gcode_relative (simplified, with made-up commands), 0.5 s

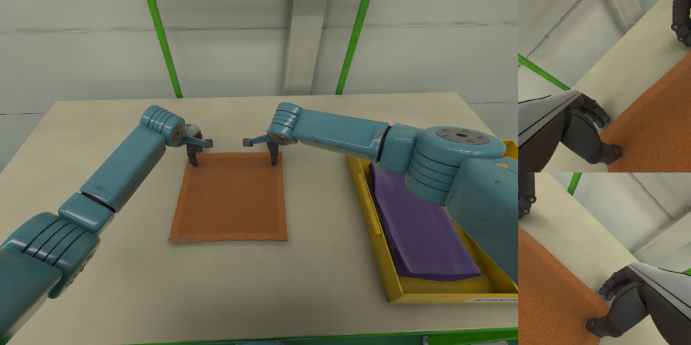R 631 -89 16, -3 1 -100, 100 -6 -3, 44, tips 15 16 125, 22 76 126, 4 75 125. L 644 134 16, -3 0 -100, -100 6 3, 43, tips 14 -17 125, 21 -75 126, 5 -75 126. Base. Head -5 52. Camera 142 -6 554, 62 -5 -79, -8 -100 0

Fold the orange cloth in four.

T1 G91 G1 X-5.8 Y0.0 Z0.0 A-0.3 B0.5 C0.0 S28.4
T1 M100 (thumb) 0.0 4.6 0.1
T1 M100 (index) 0.0 -8.3 0.1
T1 M100 (middle) 0.1 -8.2 0.0
T2 G91 G1 X-6.2 Y0.6 Z0.1 A0.0 B0.7 C-0.1 S25.8
T2 M100 (thumb) 0.5 -5.8 0.1
T2 M100 (index) 0.0 8.7 0.1
T2 M100 (middle) -0.4 8.2 0.0
